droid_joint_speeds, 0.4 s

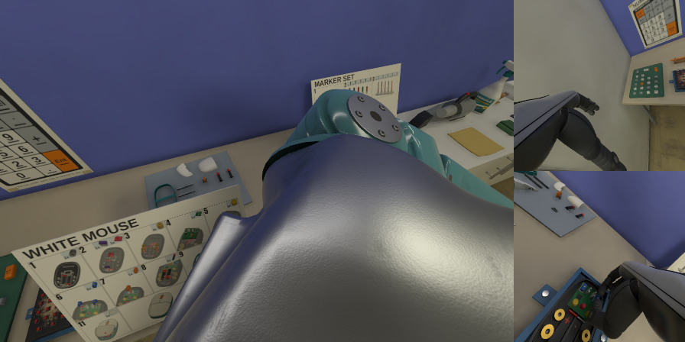R joints -66 4 33 125 18 -35 36, 53 -450 833, -2 9 -100, 64 -76 -8, 2, tips 18 34 105, 19 58 107, 7 45 63. L joints 22 78 18 113 79 -93 19, 399 460 1239, 0 0 -100, -100 0 0, 96, tips 15 12 123, 21 -106 124, 4 -106 125. Torso joints 403. Base. Head -69 51. Camera 66 -69 1454, 23 -59 -78, -93 -36 0

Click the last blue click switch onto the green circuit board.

[-0.05, 0.00, 0.04, 0.09, 0.03, -0.05, 0.01, 1.00, 0.000, 0.000, 0.000, 0.000, 0.000, 0.000, 0.000, 0.000, 0.000, -0.02, -0.02, 0.04, 0.00, -0.01, -0.02, -0.02, 0.00, 0.000, 0.000, 0.000, 0.000, 0.000, 0.000, 0.000, 0.000, 0.000, 0.000, 0.000, 0.000, 0.000, 0.00, 0.00]
